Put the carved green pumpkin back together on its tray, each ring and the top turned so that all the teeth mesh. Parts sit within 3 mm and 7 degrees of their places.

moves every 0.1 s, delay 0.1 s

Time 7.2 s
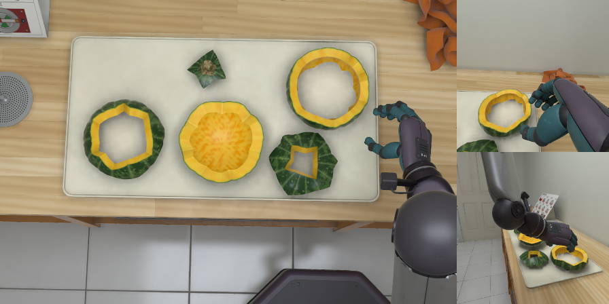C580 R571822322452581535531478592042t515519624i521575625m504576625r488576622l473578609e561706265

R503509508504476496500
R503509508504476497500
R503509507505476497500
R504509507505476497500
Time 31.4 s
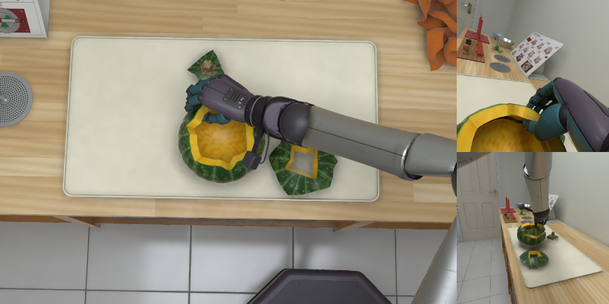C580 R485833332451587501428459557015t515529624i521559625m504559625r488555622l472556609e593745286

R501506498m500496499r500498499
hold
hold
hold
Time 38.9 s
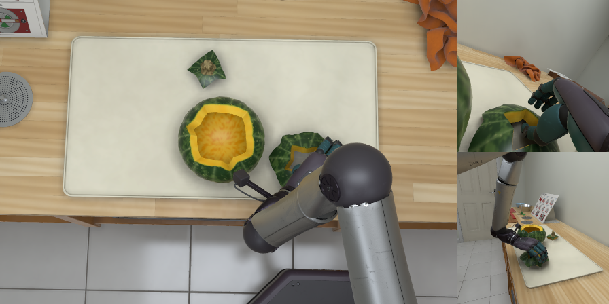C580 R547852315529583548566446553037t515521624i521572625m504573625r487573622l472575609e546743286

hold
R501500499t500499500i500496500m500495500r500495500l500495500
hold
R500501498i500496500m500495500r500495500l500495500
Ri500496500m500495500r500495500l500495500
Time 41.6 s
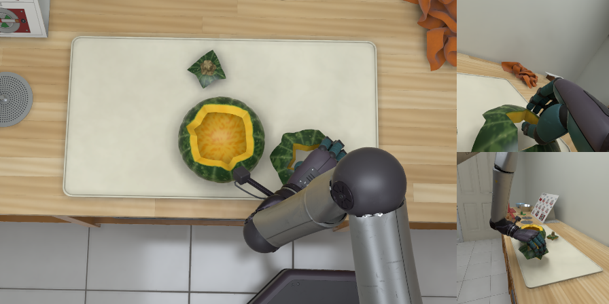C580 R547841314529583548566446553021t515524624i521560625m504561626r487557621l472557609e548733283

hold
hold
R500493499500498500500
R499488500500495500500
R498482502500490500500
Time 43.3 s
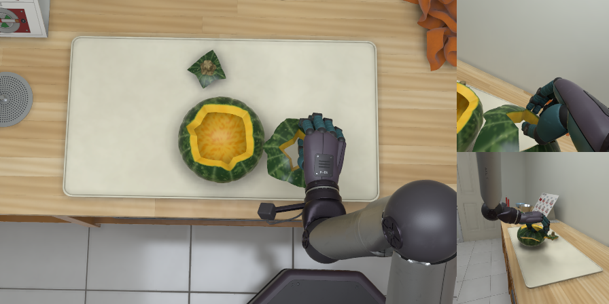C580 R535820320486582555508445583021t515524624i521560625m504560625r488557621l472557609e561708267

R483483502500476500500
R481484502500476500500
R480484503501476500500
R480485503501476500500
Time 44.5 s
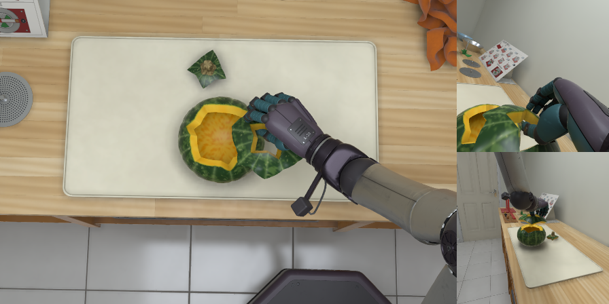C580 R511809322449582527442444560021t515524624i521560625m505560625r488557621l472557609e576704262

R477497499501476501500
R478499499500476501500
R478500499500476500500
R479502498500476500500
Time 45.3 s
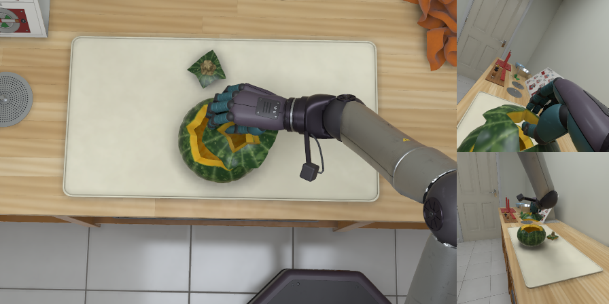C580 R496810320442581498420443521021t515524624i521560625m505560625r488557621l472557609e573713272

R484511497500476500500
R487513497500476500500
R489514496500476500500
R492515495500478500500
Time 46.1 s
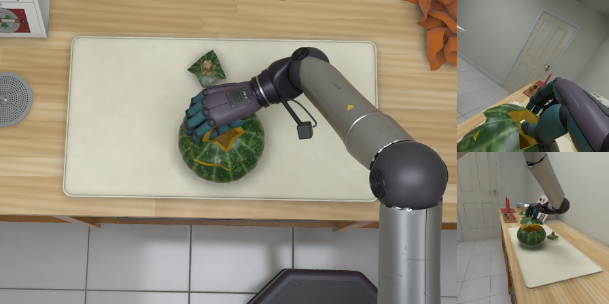C580 R488820317450581468421443478021t516525624i521560625m505560625r488557621l472557609e561734285

Rt500513497
hold
R501499499
hold
hold
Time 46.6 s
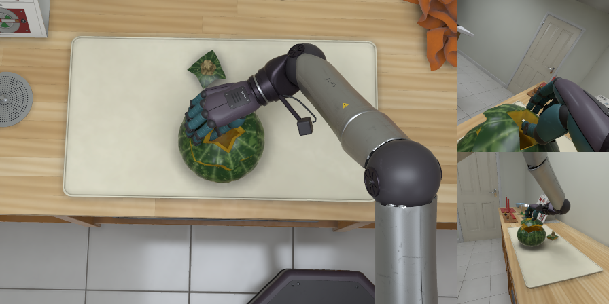C580 R488821317451581467421443476021t515524624i521560625m505560625r488557621l472557609e560735285

R501502499502500501500
R500506499503500502500
R500510499504500503500e505510505
R500512499
R501512499502500502500
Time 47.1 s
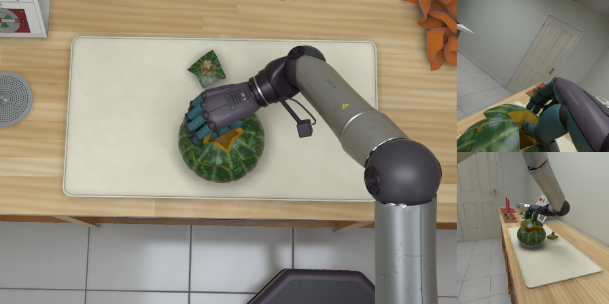C580 R488823317450581469422442475021t515524624i521560625m505560625r488557621l472557609e560736286

R501511499
R501509499
R501508499
R501506499
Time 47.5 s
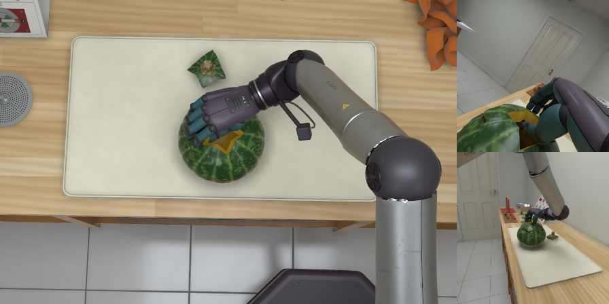C580 R488827317448580471424441474021t515524624i521560625m505560625r488557621l472557609e561740288

R501505499
hold
hold
R501501498
hold
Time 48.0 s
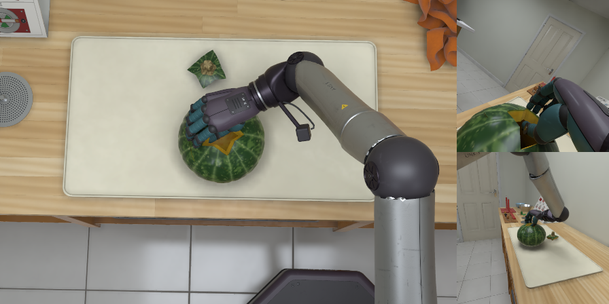C580 R488829317448581471423441474021t515525624i521560625m504561625r488557621l472557609e561741288

hold
R501499499
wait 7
R501500499t499509498i500497499m500495498
R501501498499499499500t500503500i500499500m500499500
R502500498498498497500t500499500i500501500m500501500r500501500l500501500
R502499499497497495500t500497500i500504500m500504500r500504500l500504500
R502498499496496494500t500495500i500507500m500507500r500507500l500507500
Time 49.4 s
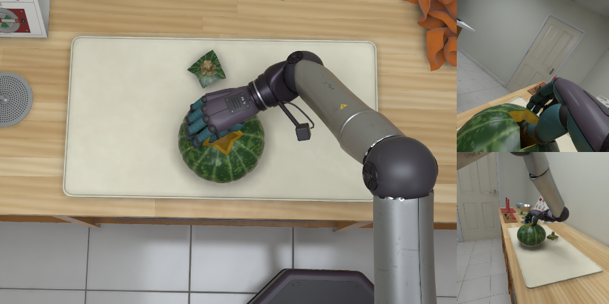C580 R488829317449581470423442474022t515524624i521561625m504561626r488557621l472557609e560741288

R502498500496496494500t500492500i500512500m500511500r500513500l500515500
R502498500497497495500t500496500i500509500l500513500
Rt500501500i500505500r500509500l500510500
Rm500501500l500505500
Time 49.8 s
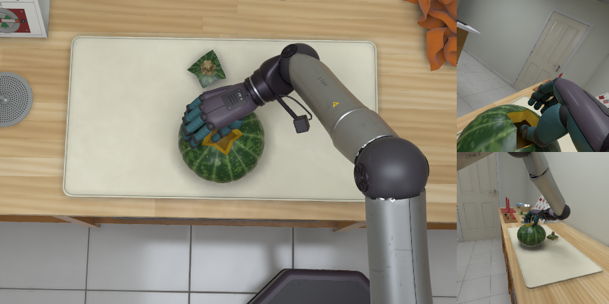C580 R489829317457583464420446473040t515518624i521573625m504573626r488570621l472572610e557741288

hold
hold
R504494500
R508487501
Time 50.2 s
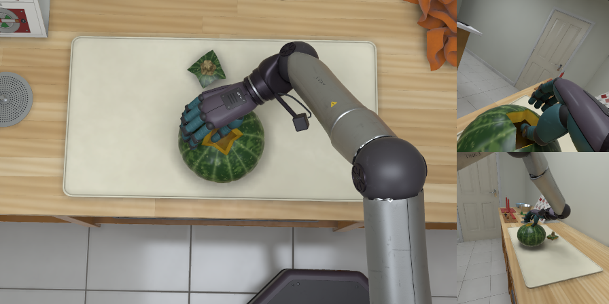C580 R489828317458583463420447473037t515520624i521573625m504573626r488573621l472575610e557741288

R511475502
R511465504500501500500
R509462509499507498500
R507466516498514496500
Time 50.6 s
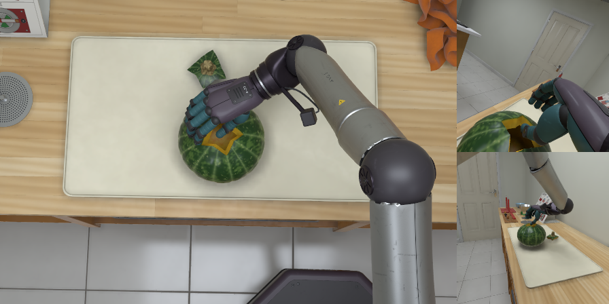C580 R492818319457583464419447474037t515521624i521573625m504573626r488573621l472575610e559734285

R506478524497519494500
R506489529497522493500
R506499531496523493500e506494497
R506505531496523493500e505497499
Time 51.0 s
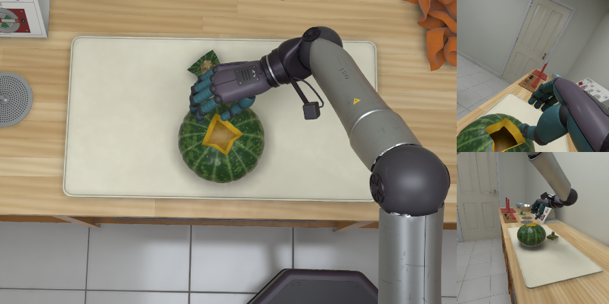C580 R494813329456585471412453497037t515521624i521573625m504573626r488573621l472575610e561728282

R506509530495523493500
R505511530495523493500
R505514529495523494500
R504516528495523494500
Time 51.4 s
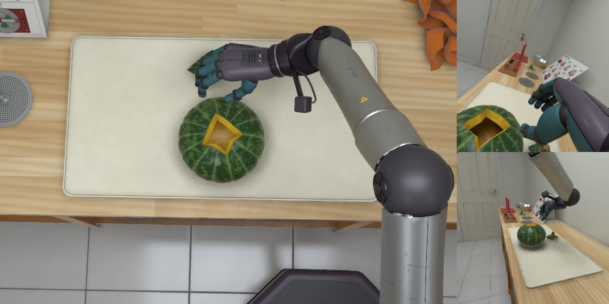C580 R495817340456587478411461524037t515521624i521573625m504573626r488573621l472575610e561728282

R504519526494523495500
R503520524494523495500
R502523522494523495500
R501525520494523495500
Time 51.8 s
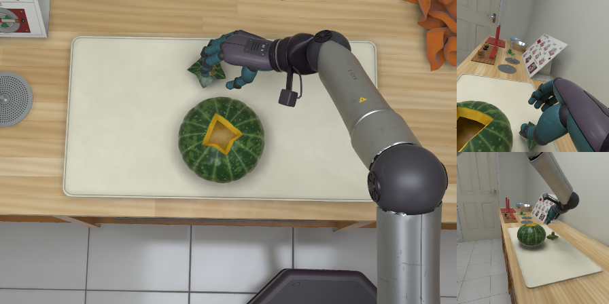C580 R496823348456588482418468547037t515521624i521573625m504573626r488573621l472575610e560729283

R500526517493522496500
R499524513494520497500
R499520508495515497500
R500515504497511498500e499505502
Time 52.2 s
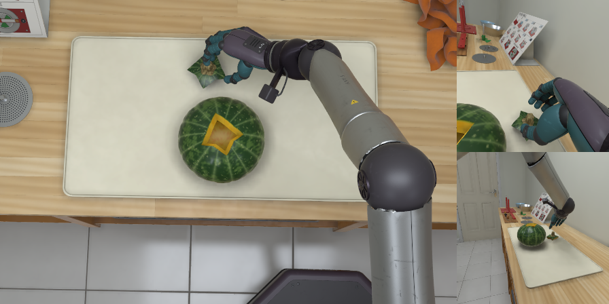C580 R496832354456589486431477568037t515521624i521573625m504573626r488573621l472575610e557732284

hold
hold
hold
R500499499500500500500
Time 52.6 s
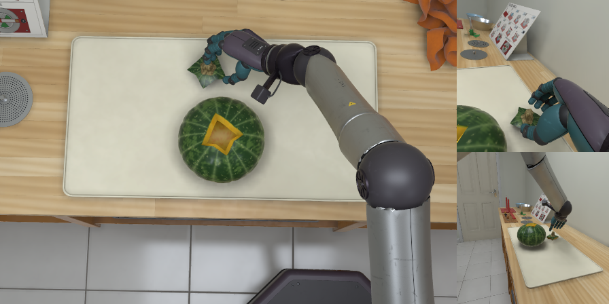C580 R496835355456589487436479574037t515521624i521573625m504573626r488573621l472575610e557733285

hold
hold
hold
R498504503
R495509507
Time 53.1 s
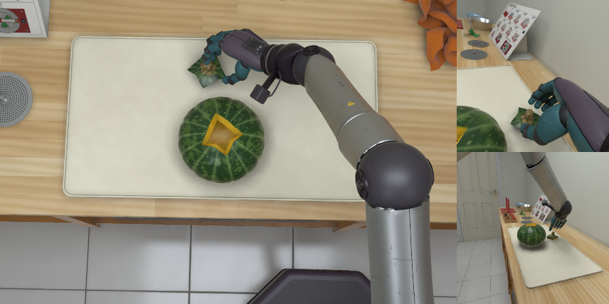C580 R496836355457589487436479574037t515521624i521573625m504573626r488573621l472575610e557734285

R491516511
R490519512500501500500
R491520510
R494519507
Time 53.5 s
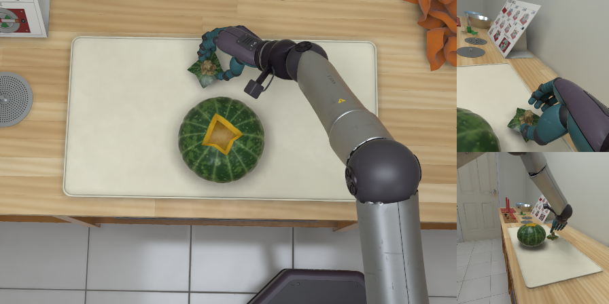C580 R492842359457589487436480574037t515521624i521573625m504573626r488573621l472575610e554741287

R497517504
R499514501
R500509500
hold
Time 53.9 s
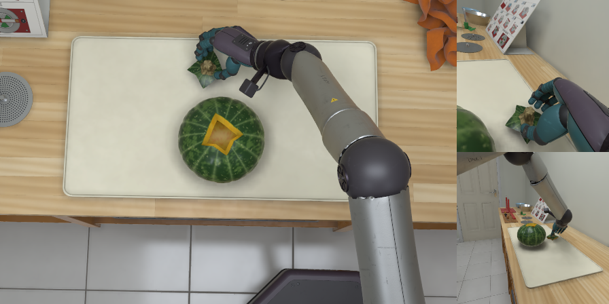C580 R491847361457589487436480574037t515521624i521573625m504573626r488573621l472575610e553746289

hold
hold
Rt500506500i500495500m500495500r500495500l500496500
hold
Ri500495500m500495500
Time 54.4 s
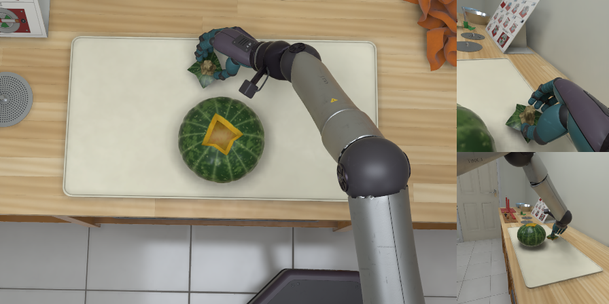C580 R491848361457589487436480574030t515525624i521570625m504569626r488569621l472573610e553747289

Rt500504500i500495500m500494500r500496500l500496500
Rt500504500i500495500m500495500r500496500l500495500
Rt500504500i500495500m500494500r500496500l500495500
Rt500504500i500495500m500494500r500496500l500494500
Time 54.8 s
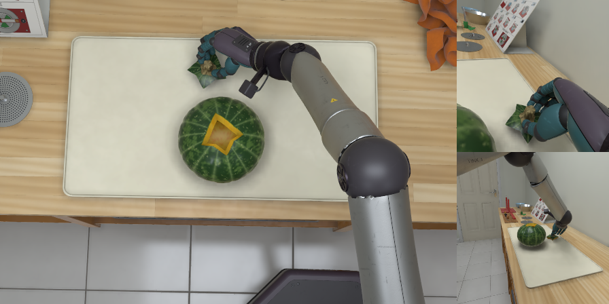C580 R491848361457589487436480574021t516529624i521565625m504564626r488565621l472568610e553747289

Rt499504500i500495500m500494500r500496500l500494500
Rt499504500i500499500m500494500r500496500l500494500
Rt500499500m500494500r500495500l500494500
Rt500502499i500497499m500499499r500492500l500493500
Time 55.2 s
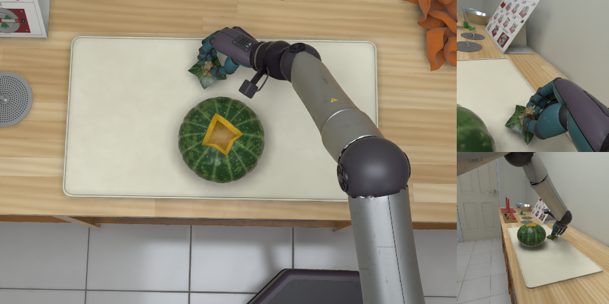C580 R491848361456589487436479574014t515531625i521563626m504558626r488561621l472561610e553747289

Rt500507498i500494499m500499499
Rt500514496i500492498m500499498
Rt500511497i500494498
Ri499493498m500497498
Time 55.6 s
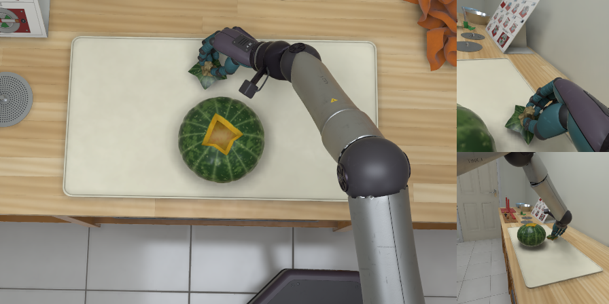C580 R491848361457589487436480574012t515532624i522562626m504557625r488553621l472555610e553747289

Rm500497499
Rt501510498
hold
Rt502510497
Ri500492497
R501500499t502511497i500491497
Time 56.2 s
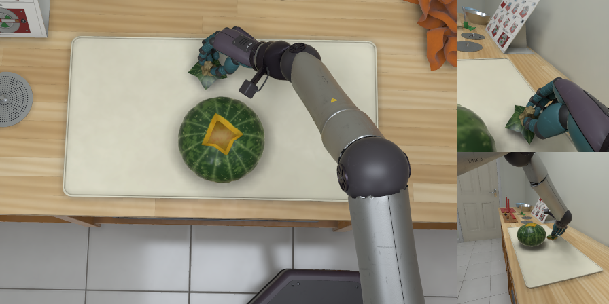C580 R491848361457589487436480574012t515533624i521562626m504557625r488553621l472555610e553747289

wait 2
R501496499
R500493499
R500488499t501512496
R500484499i499491497
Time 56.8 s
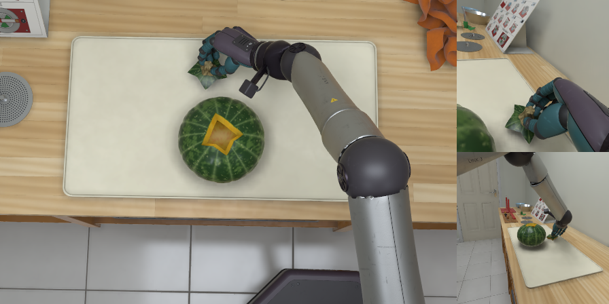C580 R491847361457589487436480574011t515533624i522562626m504557625r488553621l472555610e553746289

R501479499
R501477499t502512496i499490497m500497499
R501478499
R501481499
